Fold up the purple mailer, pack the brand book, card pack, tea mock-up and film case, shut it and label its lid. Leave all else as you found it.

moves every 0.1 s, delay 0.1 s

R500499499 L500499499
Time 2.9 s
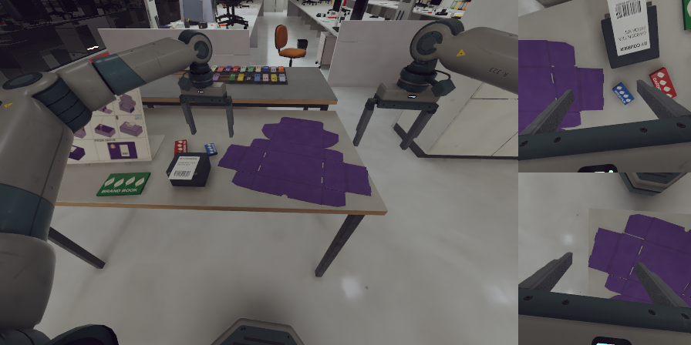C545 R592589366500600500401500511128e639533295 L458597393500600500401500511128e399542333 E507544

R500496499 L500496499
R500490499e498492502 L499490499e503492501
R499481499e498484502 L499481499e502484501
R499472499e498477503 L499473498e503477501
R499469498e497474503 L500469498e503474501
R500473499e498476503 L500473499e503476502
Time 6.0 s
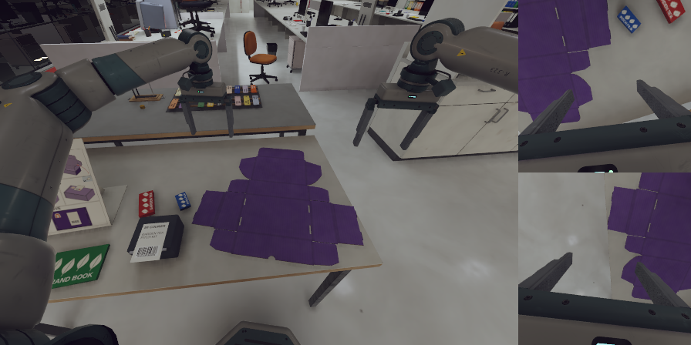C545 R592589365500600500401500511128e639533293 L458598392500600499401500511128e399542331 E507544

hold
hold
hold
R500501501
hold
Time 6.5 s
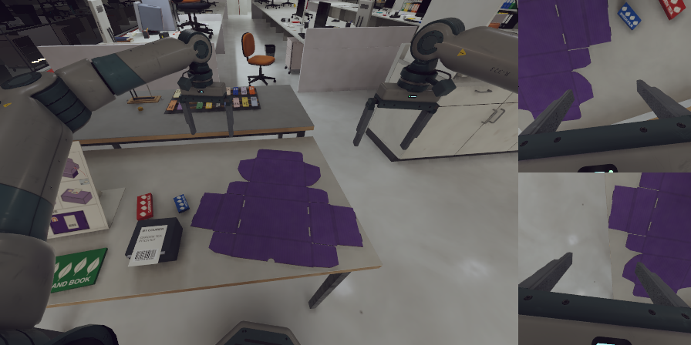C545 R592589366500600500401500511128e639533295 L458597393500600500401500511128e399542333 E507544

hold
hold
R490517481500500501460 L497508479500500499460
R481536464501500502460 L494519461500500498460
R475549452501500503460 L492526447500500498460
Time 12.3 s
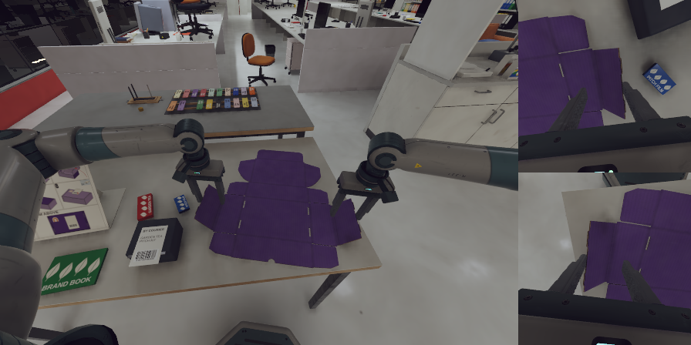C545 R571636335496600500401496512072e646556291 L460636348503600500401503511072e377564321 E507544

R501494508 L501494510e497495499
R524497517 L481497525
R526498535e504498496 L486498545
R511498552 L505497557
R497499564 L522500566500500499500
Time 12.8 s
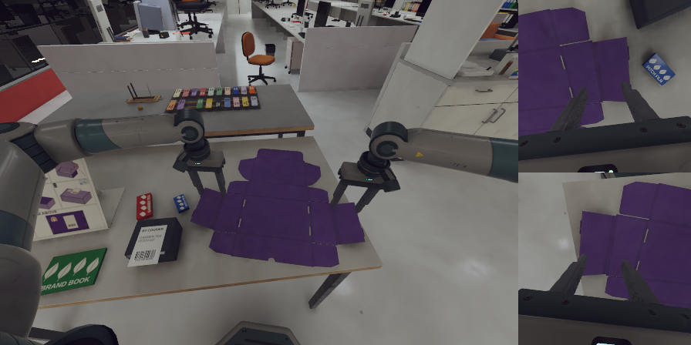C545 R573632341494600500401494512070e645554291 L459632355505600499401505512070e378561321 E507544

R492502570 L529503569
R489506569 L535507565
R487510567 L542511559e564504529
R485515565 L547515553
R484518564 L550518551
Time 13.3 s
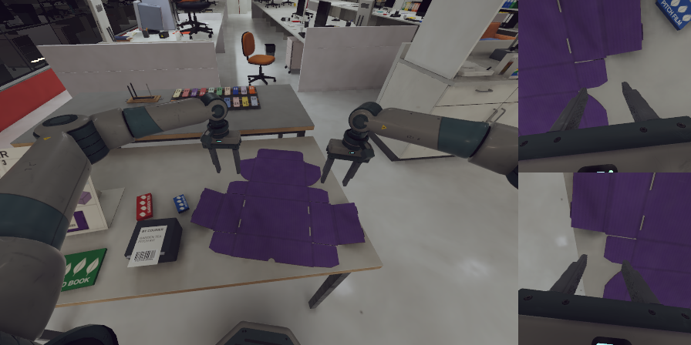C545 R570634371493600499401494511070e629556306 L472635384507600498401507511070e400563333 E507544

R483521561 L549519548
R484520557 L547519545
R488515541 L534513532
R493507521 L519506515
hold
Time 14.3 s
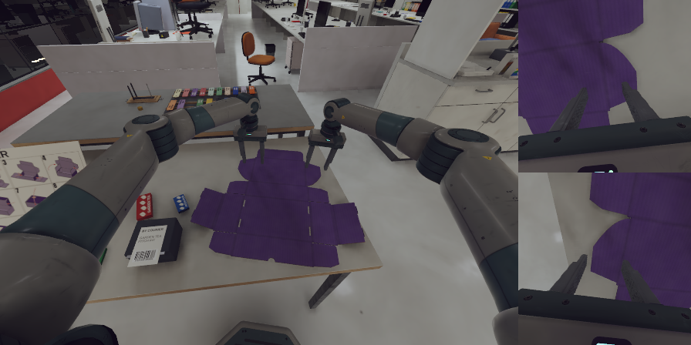C545 R562644399494600501401494511070e602563322 L494644407506600499401506512070e436567342 E507544

R499499499 L501499500
hold
L500499499
hold
hold
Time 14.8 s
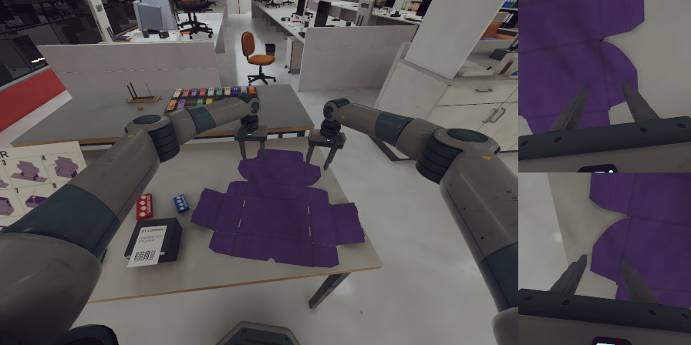C545 R562644399494600501401494511070e601563322 L494644408506600499401506512070e436567342 E507544

R499507500 L499508499
R498515502 L499517500500499500500
R498517502 L499521500
R498512501 L499517500
R497505500 L499509499
R494501500
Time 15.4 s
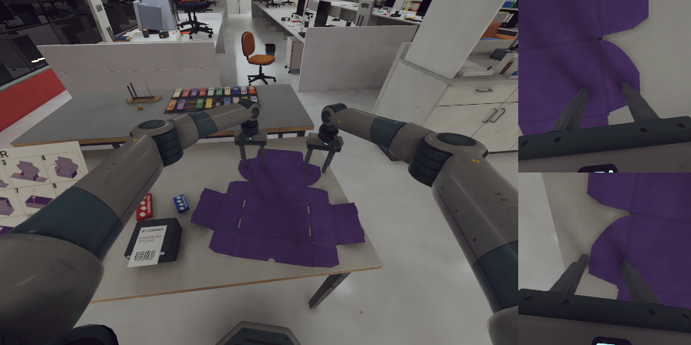C545 R561649400494600500401494511070e599567322 L494649408506600499401506511070e438571341 E507544

R492500501
R492500501
R494499500
R494497500
R494493500
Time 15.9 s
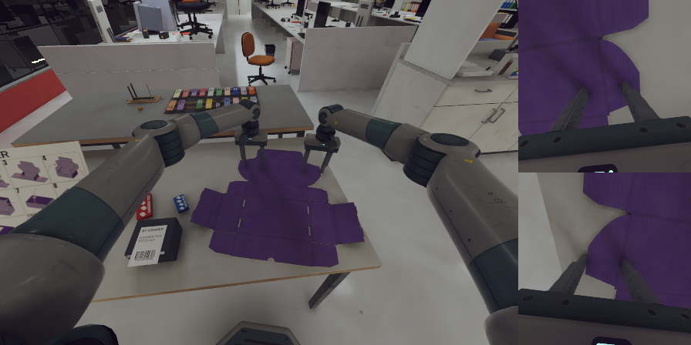C545 R560650401495600501401495512072e596567324 L494650409505600500401505511070e439571342 E507544

R494489500
R493486500
R491484500
R489482500
R487481500
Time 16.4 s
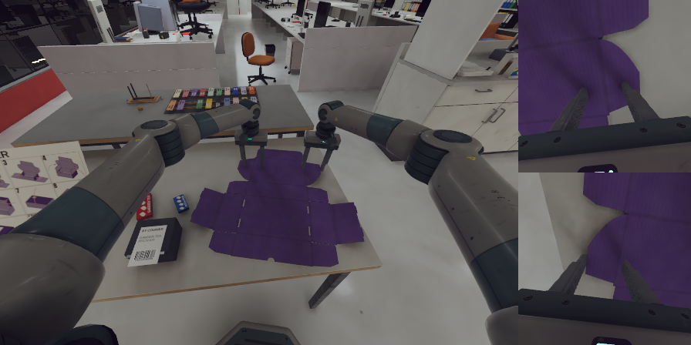C545 R559646401495600501401495512072e596565324 L494650409504600500401504510070e439571342 E507544

R484481501
R481483501
R479484501
R478487502
R479491501
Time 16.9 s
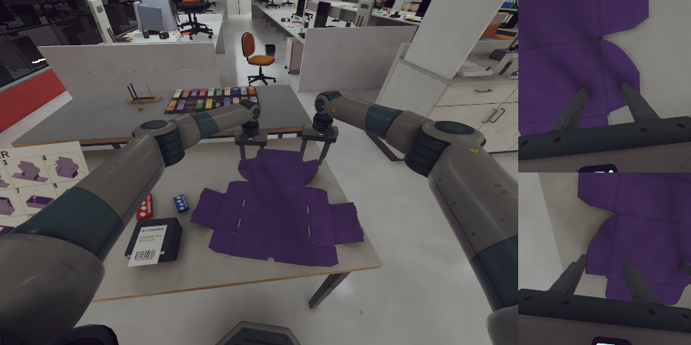C545 R554638402496600501401495512072e594560325 L494650409504600500401504510070e439571342 E507544

R484494501 L500504498
R503493498 L500491498
R521490496 L500479498e495487501
R524490496 L500477499
R514491496 L501483498
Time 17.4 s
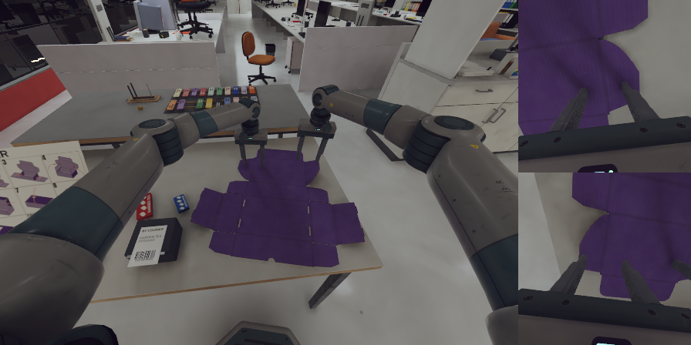C545 R553634401495600500401495511070e595558324 L494647408505600499401506511070e438569341 E507544

hold
hold
hold
R489493478499508502478 L504493487500500495460
R479485457499516503500 L509486475499500489460
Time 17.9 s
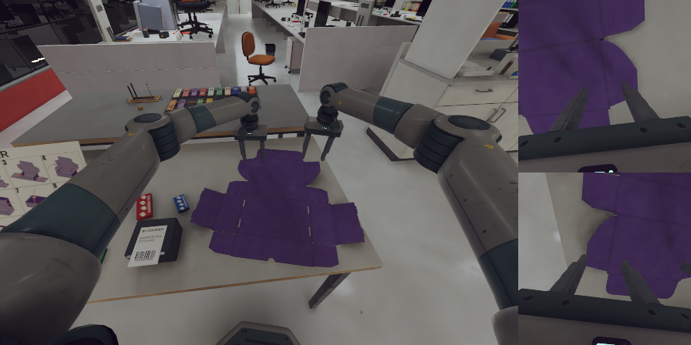C545 R557632401494600501401494511070e598557323 L494644408506600499401506511070e437567342 E507544

R472479441499523504500e540486483 L511480465499501485460
R469479435499526505500 L513479462498501483466
R469485432498528504500 L516481461497500482500
R470493429498530503500 L519486460497500482500
R472499429498532501500 L521492460497500483500
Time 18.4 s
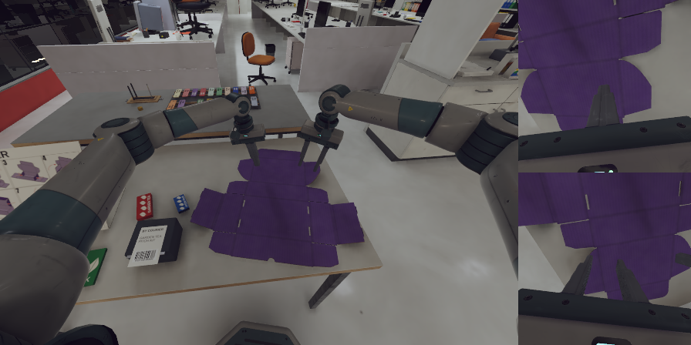C545 R546625378489599503411489544048e614552316 L500636395527596498404527511000e418569339 E507544

R474504428498534499500 L523497460497501484500
R474507427498534498500e500496500 L525500460497501485500e482520490
R475508427498534498500e493496504 L525502461498500486500
R475508427498534498500 L525503461498500486500
R475508427498534498500 L525504462498500486500
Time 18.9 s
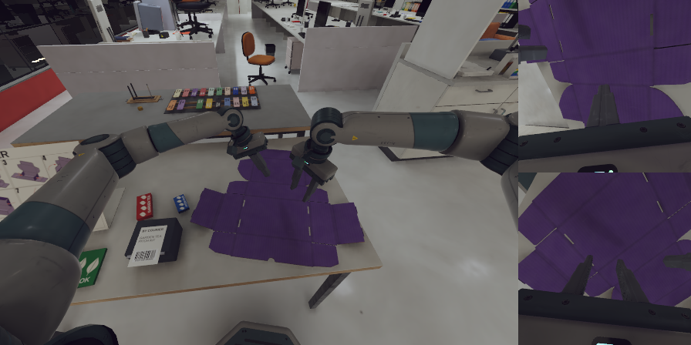C545 R534627345493599507444490583048e618549314 L510635377549587495414549510000e406577334 E507544

R475512428499534497500 L525507464498500488500
R475517430499534498500 L526510466498500489500
R477530438500531499500 L528515469499500492500
R481544448500528500500 L528519473499500494500
R487540464500520501500 L522516481500501496500
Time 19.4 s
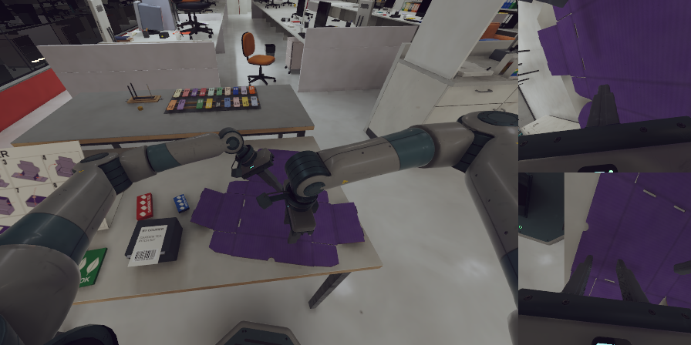C545 R523634314500600509494492599048e606555321 L523639362564577493424564509000e403588329 E507544

R493522481e489520503 L511509490
R498506494e497504500 L503502496500500499500
hold
R500499499500500500500 L500499499
hold
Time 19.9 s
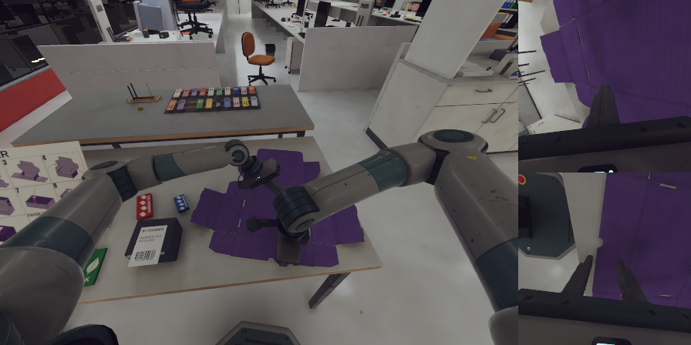C545 R520645305501600509511491599048e599565323 L528644357567574493426567509000e405593328 E507544

hold
R500505499 L500504499
R500513499 L499512498
R500516499500499500500 L499520498
R500512500 L499523498
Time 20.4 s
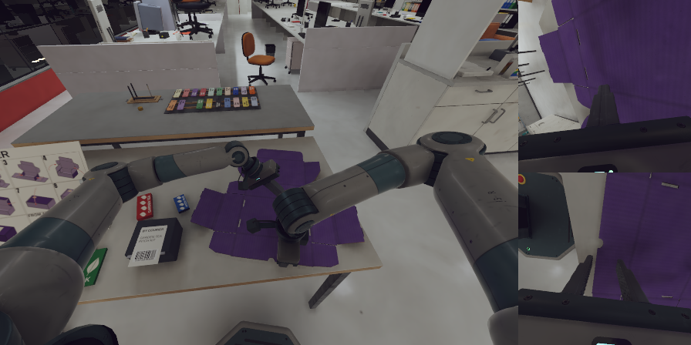C545 R520647305501600509511491599048e599566323 L528646357567574493426567509000e405594328 E507544

R500507503 L500518499
R501503505
R502501509
R502500511
R502499510
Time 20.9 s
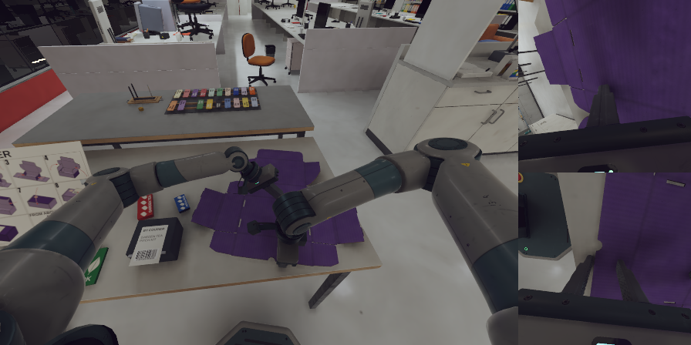C545 R520650307501600508511492599048e600569323 L528649358568573493428568509000e405597327 E507544

hold
R501494506
R501489506
R501484507 L499513497499500503500
R502482508
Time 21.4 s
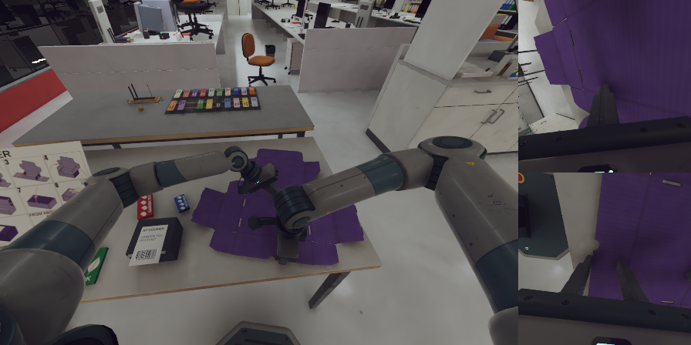C545 R520649309501600507511493599050e601568323 L528649359568573493428569509000e405597327 E507544

R502480511
R502480514
R502481517
R503482518
R503484515e505484499
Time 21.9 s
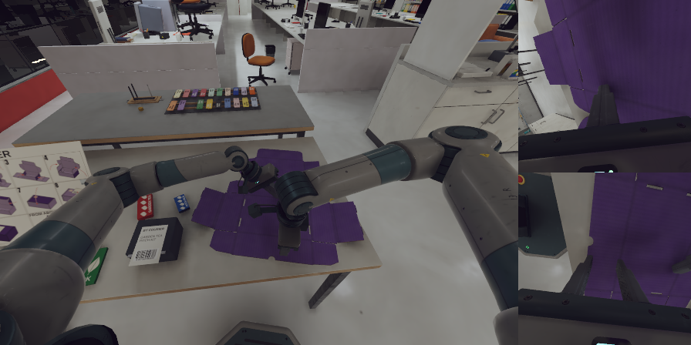C545 R520641313501600508511492599048e602561323 L528649359568573493427568509000e405597327 E507544

R502484516e505485499
R502487519e505486499
R503490520 Le504501501
R504495523501500504500
R504498525501499509500
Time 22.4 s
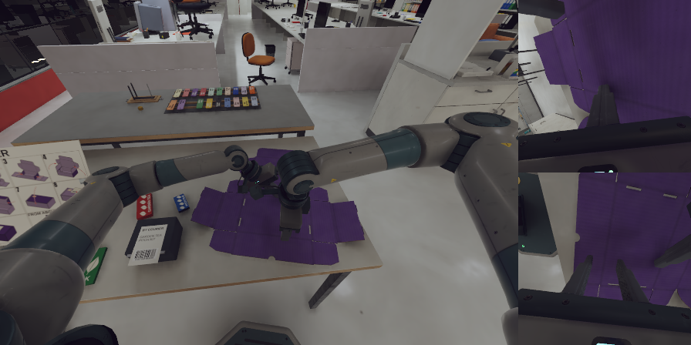C545 R521634321501600508511492599048e604554322 L528648358568573493428568509000e405596327 E507544

R504503525502499513500
R504505526502499515500
R503508525503499516500
R503511523502499516500
R503512519502499514500
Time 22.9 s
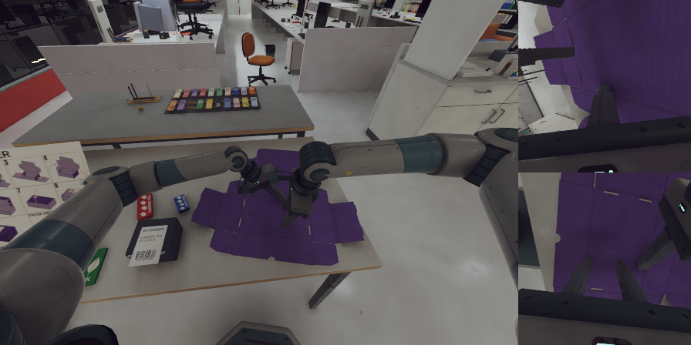C545 R522636332483598510511492599048e618560315 L528649358568573493428568509000e405596327 E507544

R503512516502499512500
R502510511
R501506506501500504500
R499495496501500500500
R498482484500500497500
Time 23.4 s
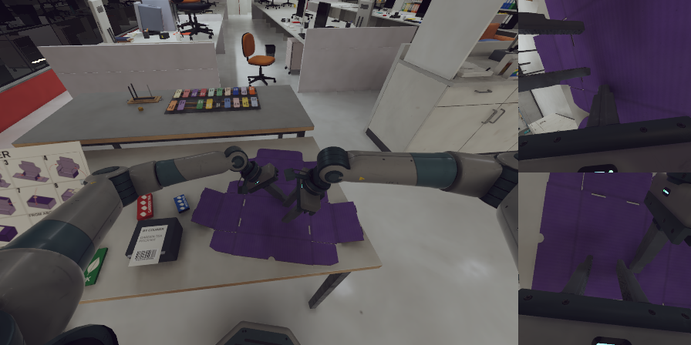C545 R523641339467594512511492599048e626568308 L528649358568573493427568509000e405596327 E507544

R497473477500500495500
R497471476499501495500
R498471482499500496500
R499470491
R500477497
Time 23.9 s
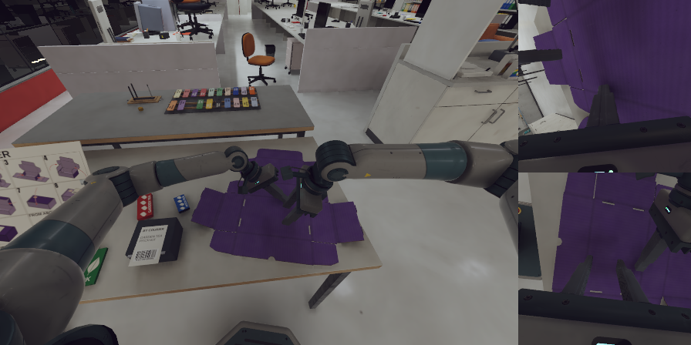C545 R522631331473595512511491599048e625561311 L528649358568573493428568509000e405596327 E507544

hold
R500496499
R500499500
hold
hold
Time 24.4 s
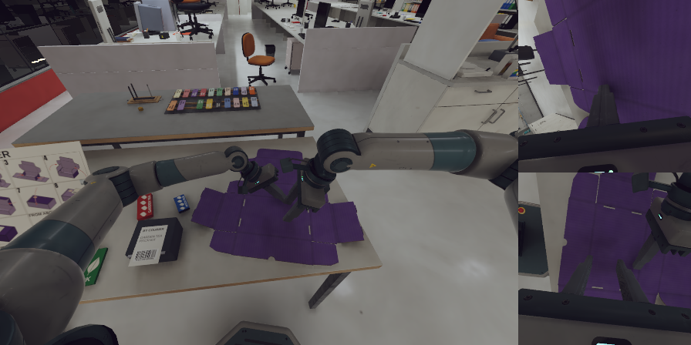C545 R522625330473596511510491599048e624557311 L528649358568573493427568509000e405596327 E507544

hold
R498513484499501495500e489501508
R496525469499501490500e473502517
R495533458499501486500e462508523
R495534457499502485500e458514524
R495534456498502485500e452518524
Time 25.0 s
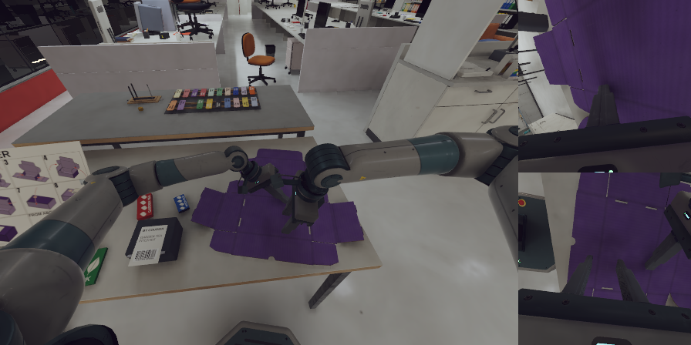C545 R521632321483598511511491599048e617558316 L528649358568573493427568509000e405596327 E507544

R495533459498501486500e451518522
R497532472
R499528488499500495500
R502521498
R501513501
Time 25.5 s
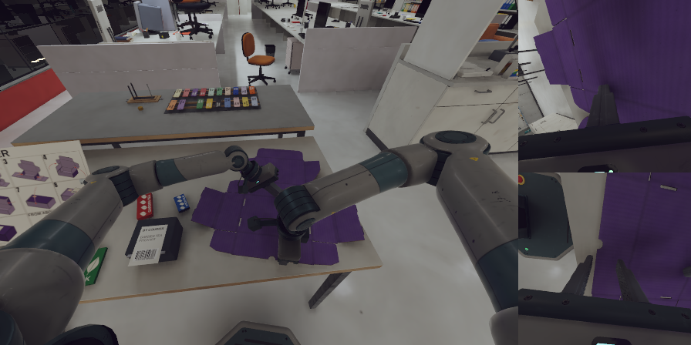C545 R520645307500600509511491599048e600566323 L528649358568573493428568509000e405596327 E507544

R501506504
R501502507
R502500510
R502500512
hold
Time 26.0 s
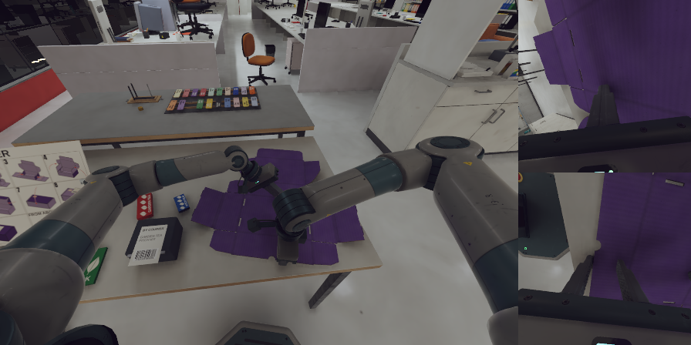C545 R520650308501600508511492599049e600568323 L528649359568573494428568509000e405596328 E507544

hold
hold
R501498507
R501495507
R501491508
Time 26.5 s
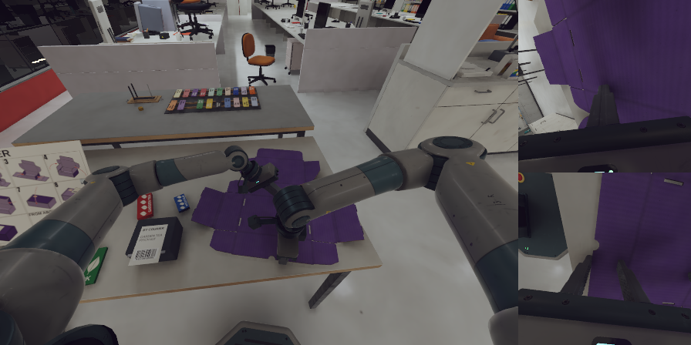C545 R520650309501600506510493599051e601568323 L528649359568573494428568509000e405596328 E507544

R501488508
R502485510
R502483512
R502481515
R502481516503501500507
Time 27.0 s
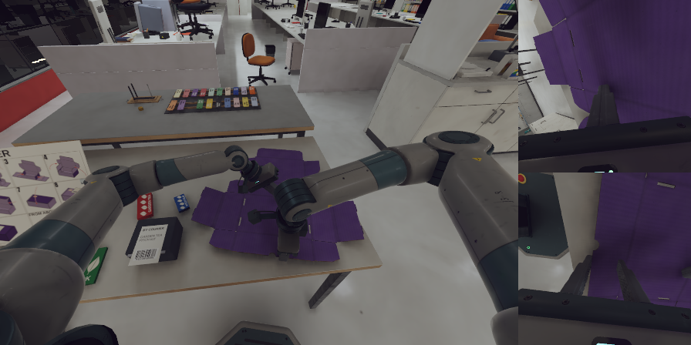C545 R520645310501600506510494599051e601564323 L528649359568573494427568509000e405596328 E507544

R503481519
R503483521
R503485523e505483499
R504487525
R504491528
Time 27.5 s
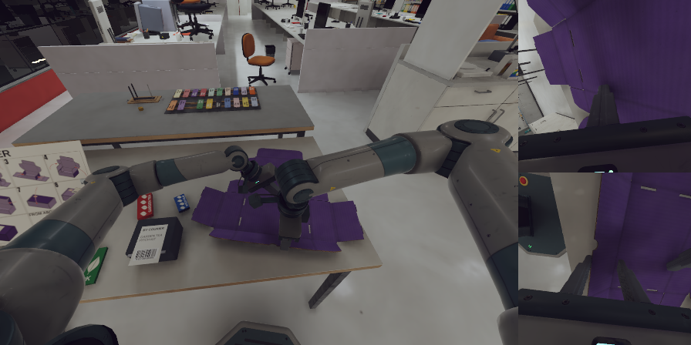C545 R521637315501600505511495599052e603558323 L528649359568573494427568509000e405596328 E507544

R504496530504500501500
R504501532505500505500
R505507534506500510500
R505513534506500514500
R504519532506500516500
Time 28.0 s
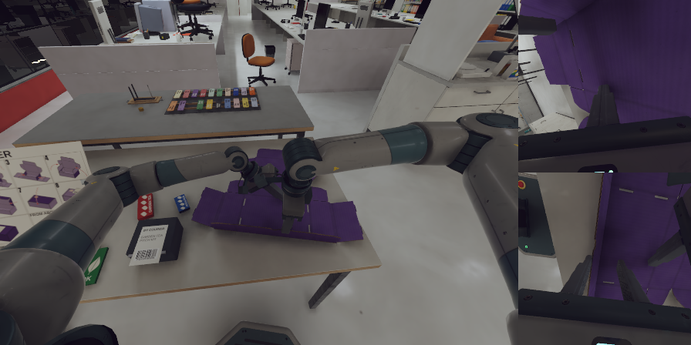C545 R522631326496600506510495599050e609555321 L528649360568573494427568509000e405596328 E507544

R504525529506500516500
R503529523505499516500
R502531515504499514500
R501529509503499510500
R501512510504500506500
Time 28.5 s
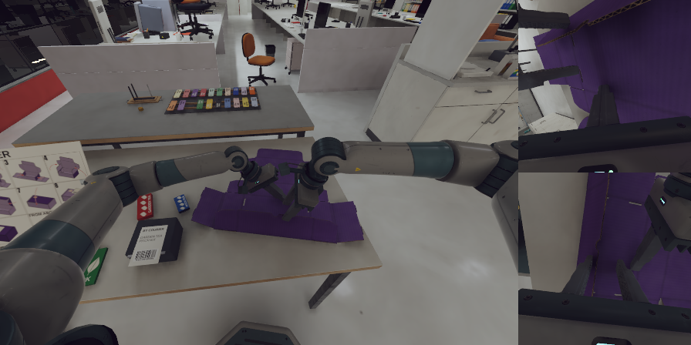C545 R523638338472596509511494599048e624565311 L528649359568573494428568509000e405596327 E507544

R501506505 L499513495
R500496496502501499500
R498484486501501496500e495485506
R497475479501500495500e493478508
R497471478501500495500
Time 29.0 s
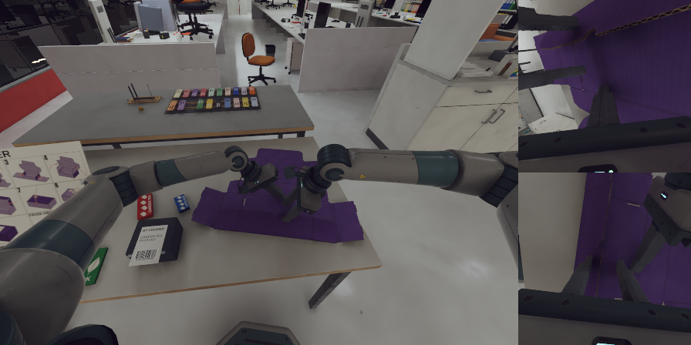C545 R523638337469594511511492599049e626566309 L528649359568573494427568509000e405596327 E507544

R499469485
R500470493500500498500
R500478497
hold
hold
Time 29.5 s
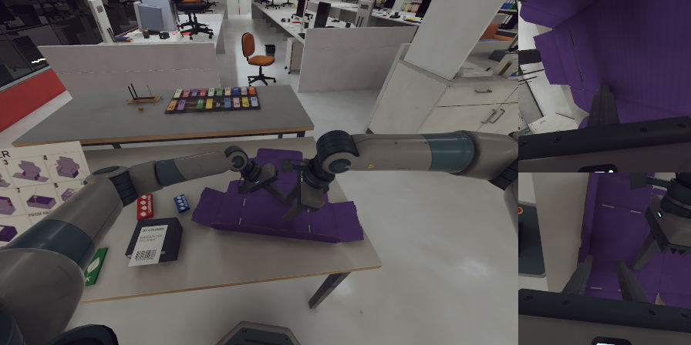C545 R523625331474596512511491599048e624557311 L528649359568573494427568509000e405596327 E507544

hold
hold
hold
R521489504495507505486 L500495497
R542479508491513511500 L497480499
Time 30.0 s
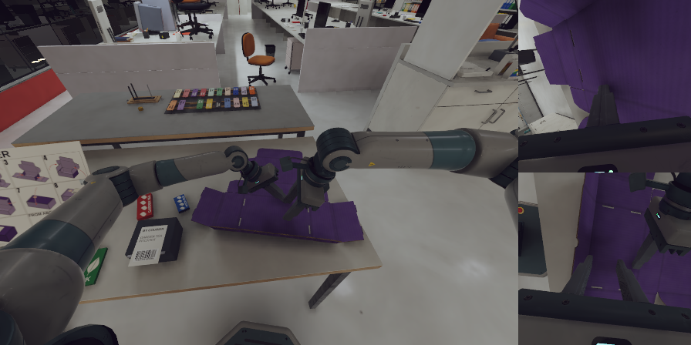C545 R522625331474596512511491599048e624556311 L528649359568573494427568509000e405596327 E507544

R557475514488519515500 L481476497499500503500
R557478518487522517500e552504447 L462478493500500503500e469480494
R548489528486525517500e537509457 L446487489501500504500
R539499538486526517500e523514470 L441491489501500504500
R532509545485527516500 L441495490500500504500
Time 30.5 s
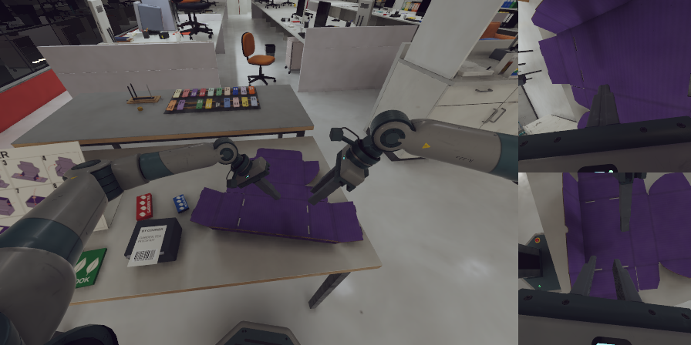C545 R541616337458591505535511593034e645557291 L518642357565576493425565508000e394589325 E507544

R529515549485528516500 L442497491500500504500
R527517551486528516500 L442502492500501504500
R526517551487528516500 L442506492500501504500
R526517551487528515500 L443512493500501504500
R527517551486528515500 L446515495500500504500
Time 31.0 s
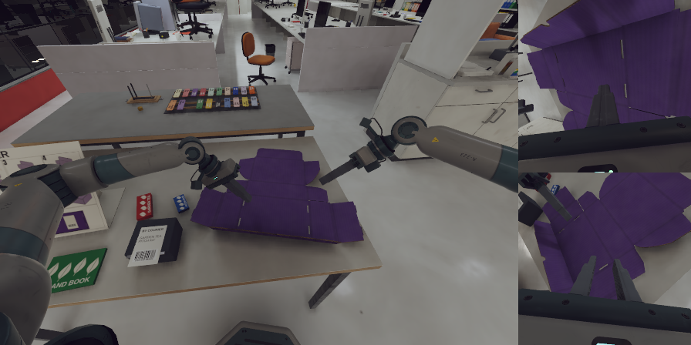C545 R557622361436577508564547561034e649567285 L490641352560580494421560509000e375584313 E507544

R527517552486528515500 L463517497
R527517553486528516500 L482517499
R527517553486528516500 L496517499
R524519553487528515500 L500513499
R504524547490522511500 L501508499
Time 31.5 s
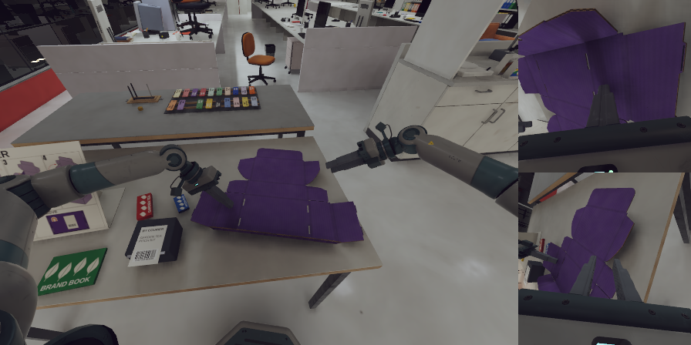C545 R570630385425563522566573517034e644577289 L475648351557582494419557509000e367584305 E507544

R483529541493515508500e467520527
R469528530496508504500
R468522520
R469516513
R472513510501501499500
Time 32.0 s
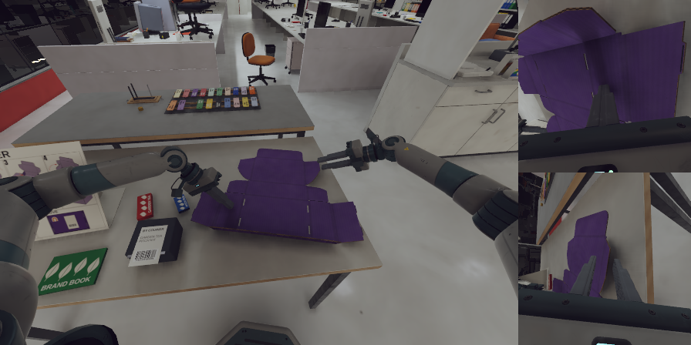C545 R565641403424556531557582493034e631585299 L475649351558582494419558509000e368585306 E507544

R481508506
hold
R498500500
hold
hold
